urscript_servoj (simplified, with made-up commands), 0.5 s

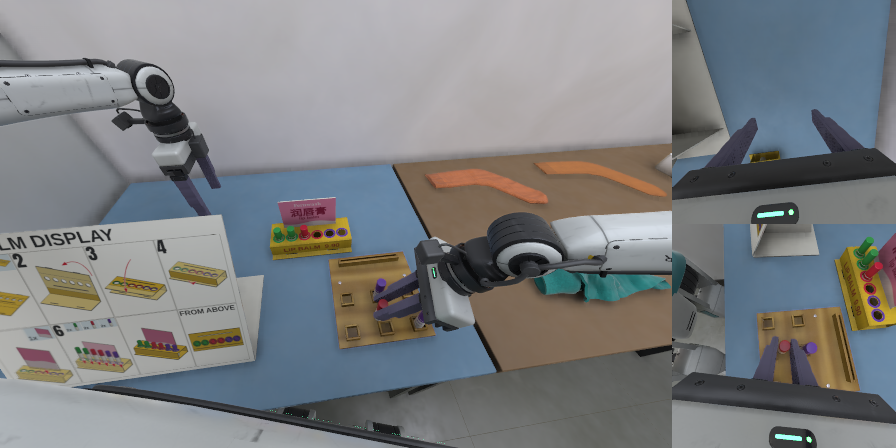R joints 107 45 -125 129 -86 36 -16, 333 -54 62, -1 50 -87, 100 2 0, 22. L joints 112 52 -121 78 105 -80 127, 530 390 119, 1 1 -100, 96 27 1, 102. Torso joints 332. Base. Head 8 48. Camera 148 11 499, 66 9 -74, 14 -99 0
right: servoj([1.8723, 0.7832, -2.1777, 2.2467, -1.4947, 0.6231, -0.2761])
right: rq_move(212)
left: servoj([1.9593, 0.9068, -2.1189, 1.3596, 1.8413, -1.3882, 2.2083])
left: rq_move(53)
set_torso([0.332])
set_base([0.000, 0.000, 0.0000])
set_head([0.1407, 0.8378])

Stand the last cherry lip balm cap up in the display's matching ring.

right: servoj([1.9560, 0.8078, -2.1326, 2.2677, -1.3705, 0.6858, -0.3148])
right: rq_move(223)
left: servoj([1.9585, 0.9065, -2.1190, 1.3596, 1.8410, -1.3874, 2.2086])
set_base([0.000, 0.000, 0.0002])
set_head([0.1389, 0.8361])
